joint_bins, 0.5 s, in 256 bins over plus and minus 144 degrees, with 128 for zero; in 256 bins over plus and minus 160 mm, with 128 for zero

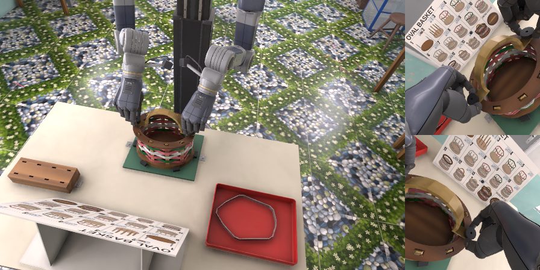R joints 38 3 -65 116 -14 -85 27, 413 -89 148, 0 1 -100, 100 -2 0, 9, tips 14 30 123, 15 64 125, 7 44 69, -10 40 61, -21 40 55. L joints 5 2 -21 116 4 -81 -5, 416 92 148, -1 0 -100, -93 36 1, 8, tips 16 -30 124, 16 -63 125, 7 -43 67, -10 -40 59, -21 -40 53. Torso joints 660. Base. Camera 977 170 813, -63 -5 -77, -16 98 7

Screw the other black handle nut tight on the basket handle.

108 141 132 120 123 106 167 0 129 128 128 128 128 128 128 128 124 128 129 126 127 129 125 133 135 132 121 150 118 96 0 127 128 129 128 128 128 128 127 127 128 127 127 128 127 126 128 128 128 128
